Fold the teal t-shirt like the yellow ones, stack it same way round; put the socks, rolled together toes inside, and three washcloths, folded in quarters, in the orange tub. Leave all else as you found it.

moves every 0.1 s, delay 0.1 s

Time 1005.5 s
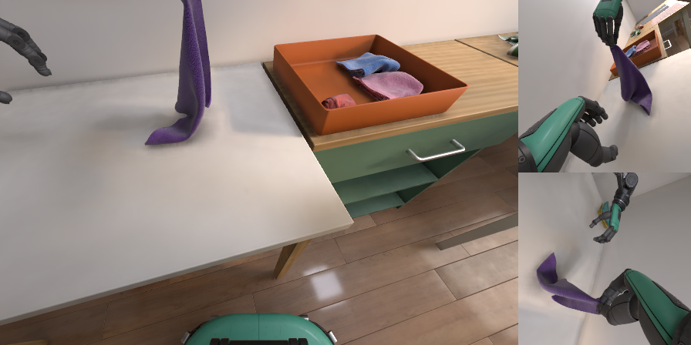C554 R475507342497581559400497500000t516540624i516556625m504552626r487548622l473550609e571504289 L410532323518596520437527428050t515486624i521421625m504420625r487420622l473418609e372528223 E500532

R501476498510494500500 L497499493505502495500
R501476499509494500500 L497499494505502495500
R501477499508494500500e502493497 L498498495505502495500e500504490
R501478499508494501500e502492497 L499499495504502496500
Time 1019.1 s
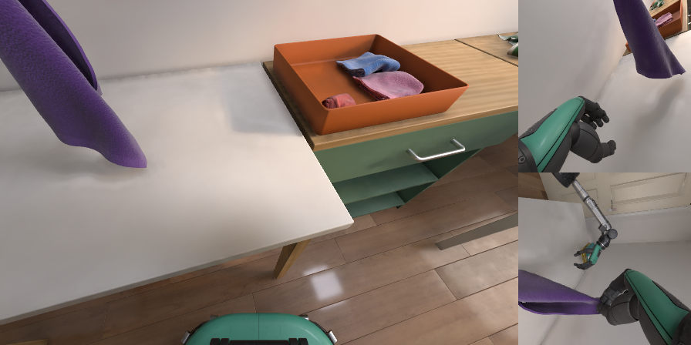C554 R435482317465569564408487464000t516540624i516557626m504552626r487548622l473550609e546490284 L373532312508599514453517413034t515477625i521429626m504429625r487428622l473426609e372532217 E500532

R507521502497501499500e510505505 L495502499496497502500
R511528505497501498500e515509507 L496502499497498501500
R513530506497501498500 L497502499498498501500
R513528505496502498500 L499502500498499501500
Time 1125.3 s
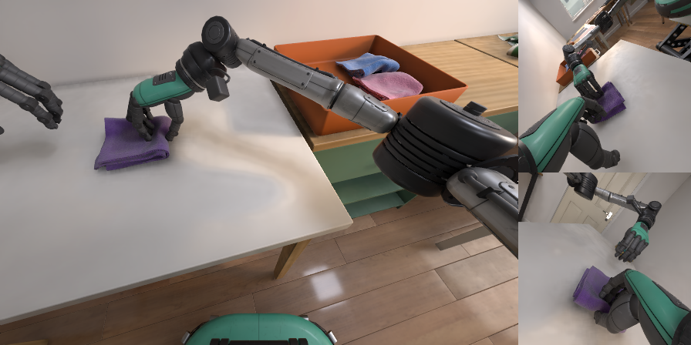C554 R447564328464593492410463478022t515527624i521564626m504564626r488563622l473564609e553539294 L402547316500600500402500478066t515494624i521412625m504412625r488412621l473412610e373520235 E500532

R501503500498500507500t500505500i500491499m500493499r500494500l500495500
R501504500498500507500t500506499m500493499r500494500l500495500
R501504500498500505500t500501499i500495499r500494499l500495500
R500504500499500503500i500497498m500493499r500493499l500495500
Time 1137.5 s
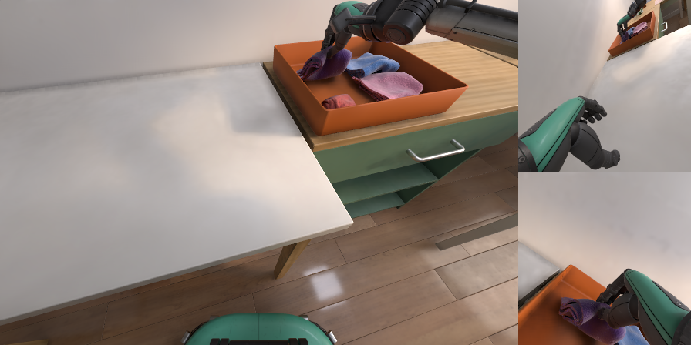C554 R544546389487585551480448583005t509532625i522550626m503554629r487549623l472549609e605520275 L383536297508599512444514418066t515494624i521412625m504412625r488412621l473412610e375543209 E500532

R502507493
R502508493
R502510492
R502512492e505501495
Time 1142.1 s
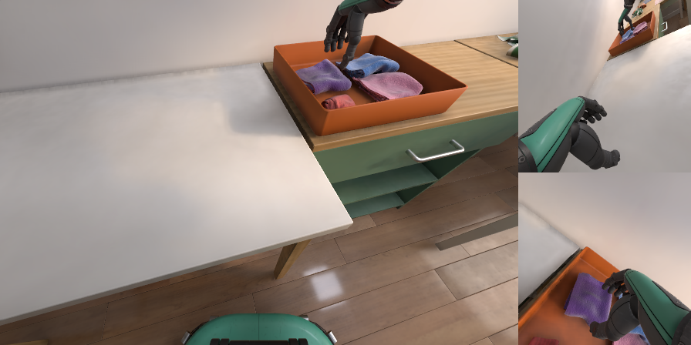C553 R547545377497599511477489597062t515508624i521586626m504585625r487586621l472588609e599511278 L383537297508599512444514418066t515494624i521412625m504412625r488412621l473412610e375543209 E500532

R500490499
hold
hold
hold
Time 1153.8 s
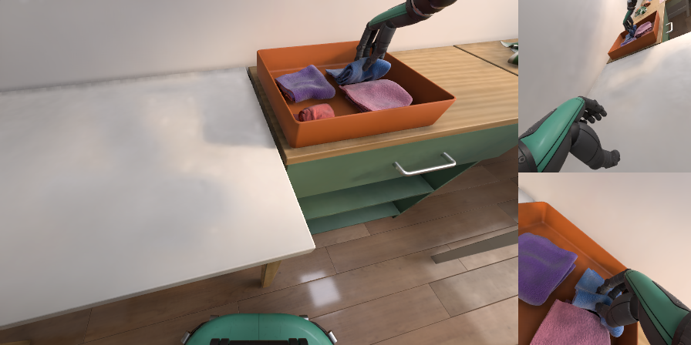C554 R570553384500600502477498597002t519540623i530556626m503557626r488550622l472552610e599515279 L383536297508599512444514418066t515494624i521412625m504412625r488412621l473412610e375543209 E500532

R499488507507500502500
R499488508508500502500t500531484
R499487509508500501500i489479491m500488494r500499500
R499487509508500501500
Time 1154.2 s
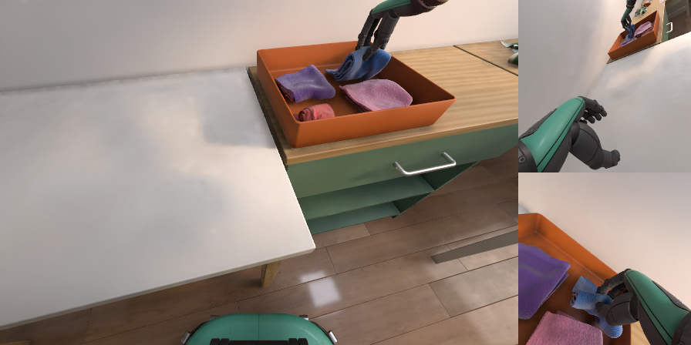C554 R570548388497599512477488597001t520541623i531557626m504557626r488549622l472551610e600515279 L383536297508599512444514418066t515494624i521412625m504412625r488412621l473412610e375543209 E500532

R498487509508500502500i491477490
R499488510508501502500i498475489
R498488511508501502500
R498489511507500502500
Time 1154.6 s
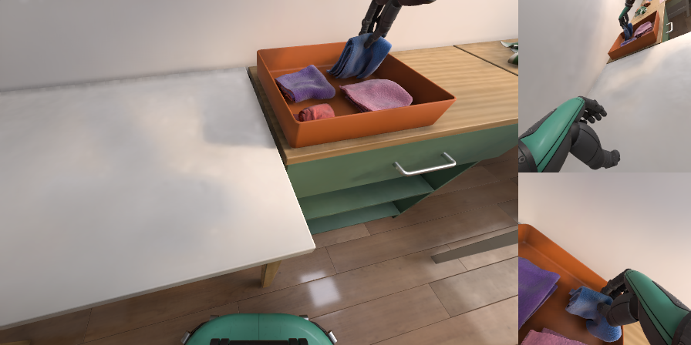C554 R569542393495597524478476595002t516541623i522559627m502557626r488549622l472551610e600515278 L383536297508599512444514418066t515494624i521412625m504412625r488412621l473412610e375543209 E500532

R499490511507500502500i499474489
R499491511508501502500
R498492510509501502500e501499499
R498493510509501502500
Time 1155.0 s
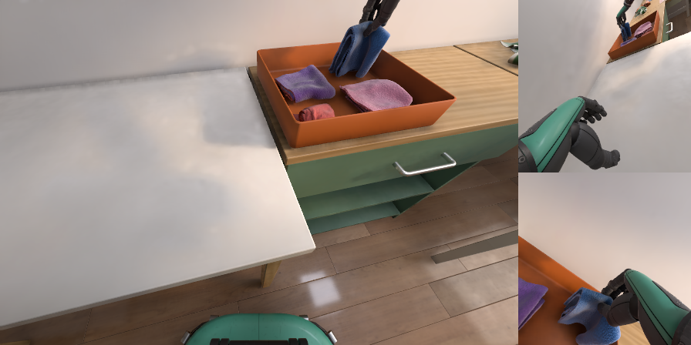C554 R569538398492594534479465591002t515541623i520559627m502557626r488549622l472551610e599516279 L383536297508599512444514418066t515494624i521412625m504412625r488412621l473412610e375543209 E500532

R499494510508501501500
R498496509507501501500
R498496508506501502500
R499497507505501501500
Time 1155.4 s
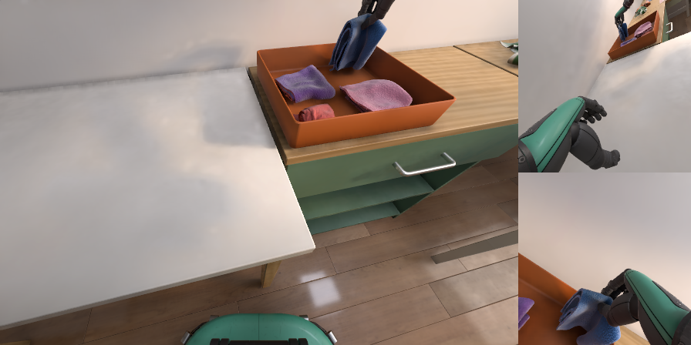C554 R568536403491589545481454587002t515542623i520560627m502558626r488549622l472551610e599516280 L383537297508599512444514418066t515494624i521412625m504412625r488412621l473412610e375543209 E500532

hold
R500499501501500500500
hold
hold
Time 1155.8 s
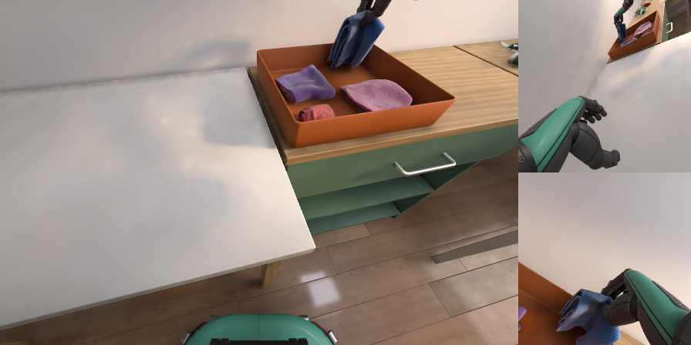C554 R567535405490587549482450585002t515542623i520560627m502558626r488549622l472551610e598517280 L383536297508599512444514418066t515494624i521412625m504412625r488412621l473412610e375543209 E500532

hold
hold
hold
hold
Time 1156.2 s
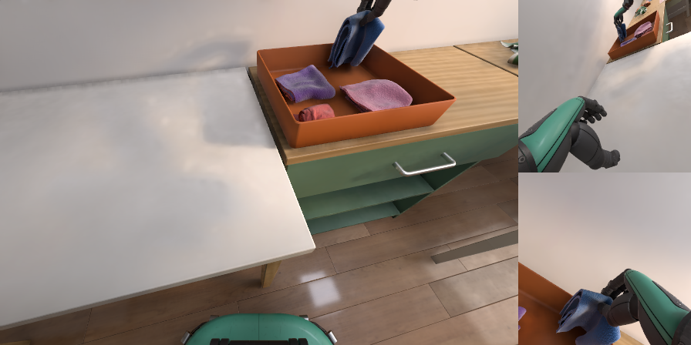C554 R567535405490587549482450585002t515542623i520560627m502558626r488549622l472551610e598517280 L383536297508599512444514418066t515494624i521412625m504412625r488412621l473412610e375543209 E500532

hold
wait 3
R502501502501500500500
R504502504
R505503505501500501500
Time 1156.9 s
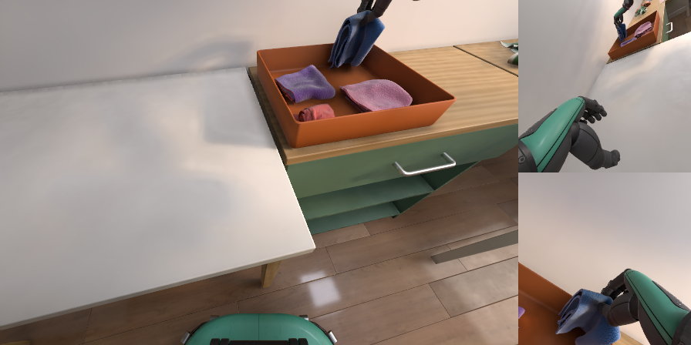C554 R568535406490586549482450585002t515542623i520560627m502558626r488549622l472551610e598517280 L383536297508599512444514418066t515494624i521412625m504412625r488412621l473412610e375543209 E500532

R506503504
R506503503
R503504502502500500500
R502506499
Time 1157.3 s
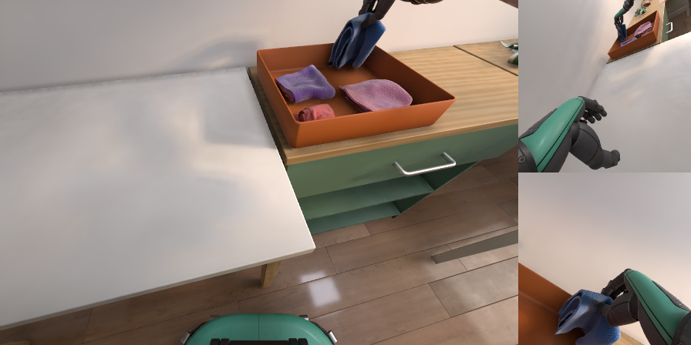C554 R570537407490586550483449584002t515542623i520560627m502558626r488549622l472551610e597518281 L383536297508599512444514418066t515494624i521412625m504412625r488412621l473412610e375543209 E500532

R501508496
R501508495501501501500
R500509494
R498508493501500500500
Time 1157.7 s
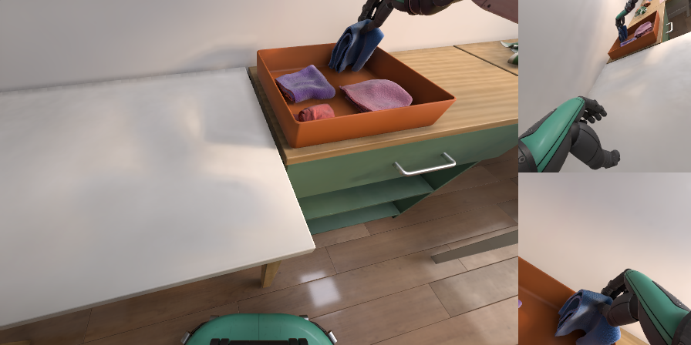C554 R570540406489585552483447583002t515542623i520560627m502558626r488549622l472551610e600520280 L383536297508599512444514418066t515494624i521412625m504412625r488412621l473412610e375543209 E500532

R496505493
R494504494
R491503494
R490503494
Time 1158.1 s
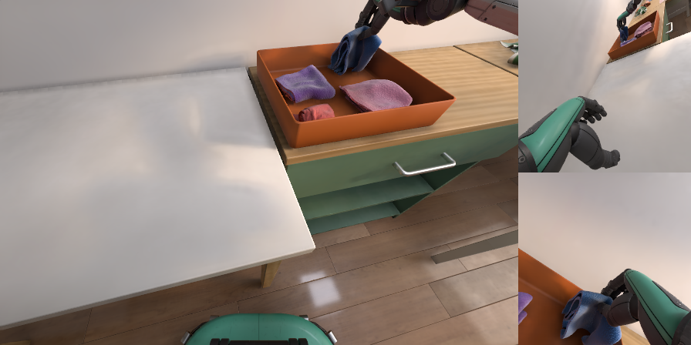C554 R568543403489585552483447583002t515542623i520560627m502558626r488549622l472551610e602521278 L383536297508599512444514418066t515494624i521412625m504412625r488412621l473412610e375543209 E500532

R490502494e503497497
R491502494e502497498
R491501495e502498497
R492501495
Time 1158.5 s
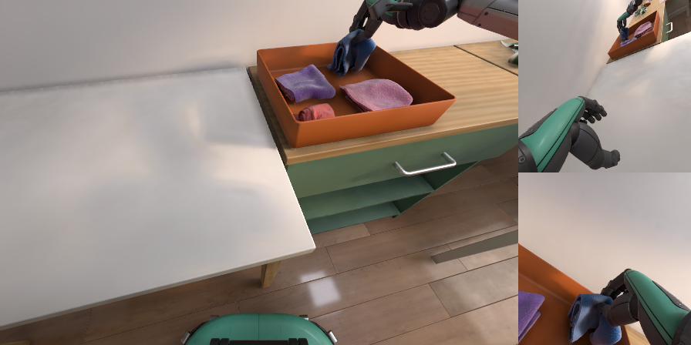C554 R564544401489585552483447583002t515542623i520560627m502558626r488549622l472551610e604520276 L383536297508599512444514418066t515494624i521412625m504412625r488412621l473412610e375543209 E500532

R492503495
R493501496
R493500497
R494500497
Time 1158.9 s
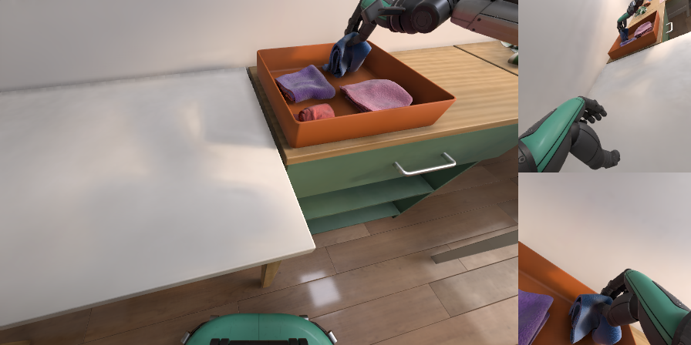C554 R561545399489585552483447583002t515542623i520560627m502558626r488549622l472551610e604520276 L383536297508599512444514418066t515494624i521412625m504412625r488412621l473412610e375543209 E500532

R494500497
hold
hold
hold
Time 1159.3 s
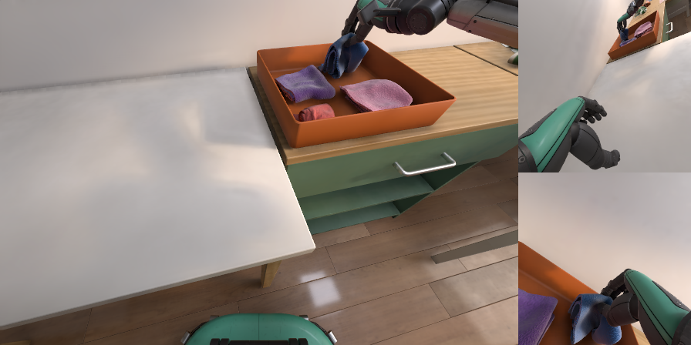C554 R559545398489585552483447583002t515542623i520560627m502558626r488549622l472551610e604520276 L383536297508599512444514418066t515494624i521412625m504412625r488412621l473412610e375543209 E500532

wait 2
R502496501500500502500
R503491502499500504500
R504488503499500505500
R505487503499500505500
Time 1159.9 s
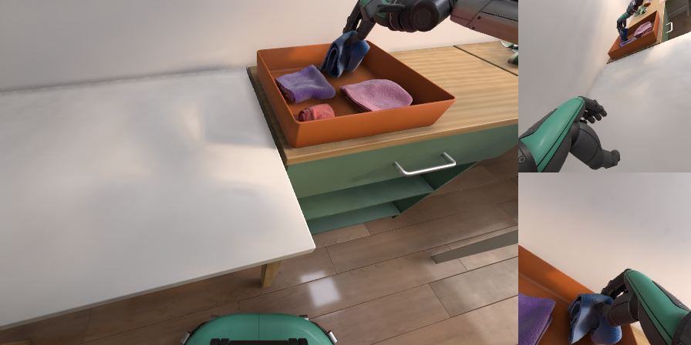C554 R560543399487585552485447583002t515542623i520560627m502558626r488549622l472551610e604520276 L383536297508599512444514418066t515494624i521412625m504412625r488412621l473412610e375543209 E500532

R506486503499500506500
R507485503499500508500
R509484502498500510500
R512484502498500513500
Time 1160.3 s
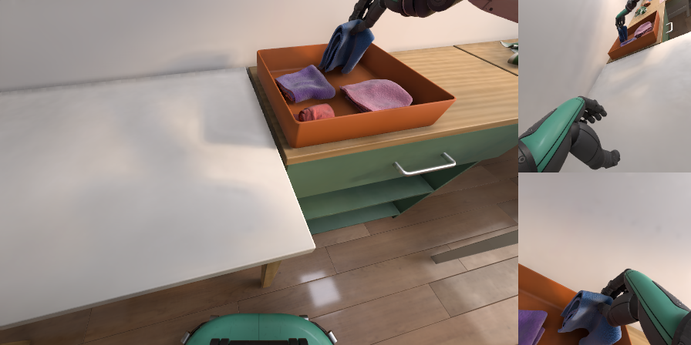C554 R562537400479584550490447584002t515542623i520560627m502558626r488549622l472551610e603519276 L383536297508599512444514418066t515494624i521412625m504412625r488412621l473412610e375543209 E500532

R513485502499501515500
R513486502499501516500
R512486501499500516500
R510489501498500516500
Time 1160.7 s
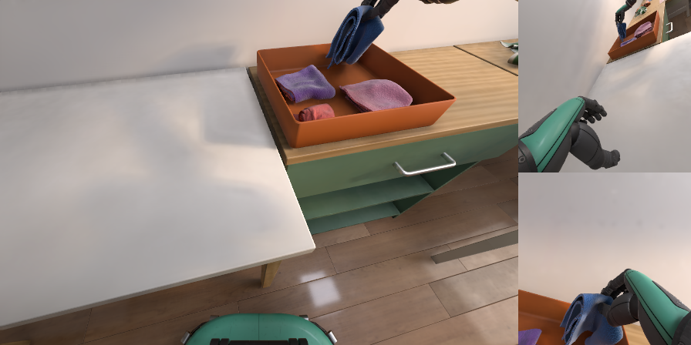C554 R566531401462579548501448586002t515542623i520560627m502558626r488549622l472551610e604520276 L383536297508599512444514418066t515494624i521412625m504412625r488412621l473412610e375543209 E500532

R508493501498501515500e501503499
R506495500499501514500
R506496499500501513500
R505497499499501512500
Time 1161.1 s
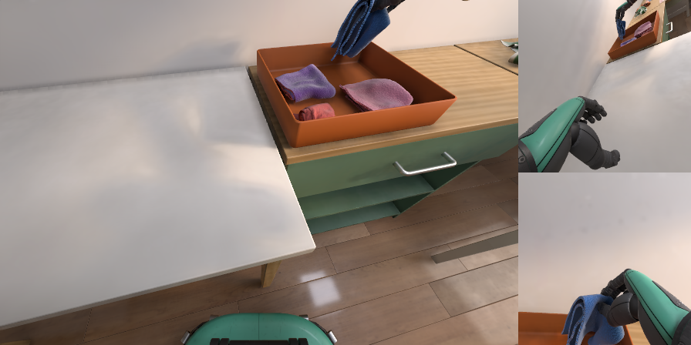C554 R570527401446570547513452587002t515542623i520560627m502558626r488549622l472551610e604522276 L383536296508599511444514418066t515494624i521412625m504412625r488412621l473412610e375543209 E500532

R504499499499501511500
R503499499499501509500
R501500499500501505500
hold
